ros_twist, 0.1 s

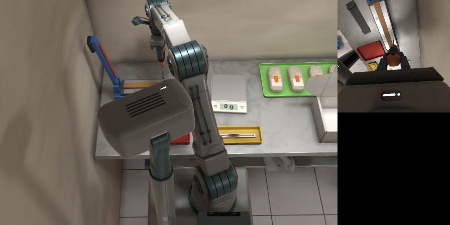R 597 172 1113, 1 -2 -100, 98 -21 1, 31. Base. Camera -448 110 2315, 54 2 -84, 0 -100 -3

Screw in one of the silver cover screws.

twist: {linear: {x: -0.001, y: 0.000, z: 0.000}, angular: {x: -0.01, y: -0.02, z: 2.18}}
gripper: {position: 0.022}
cmd_vel: {linear: {x: 0.000, y: 0.000}, angular: {z: 0.00}}
